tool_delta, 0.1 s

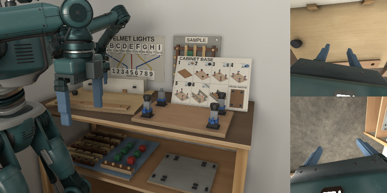R -139 189 530, 0 100 0, 37 0 93, 110. L -271 349 1504, 0 100 0, 83 0 -55, 56. Base. Camera 462, 0 29 96, 100 0 0

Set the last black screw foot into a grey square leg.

R500500500500500500500 L483445511500500467500 B500500500
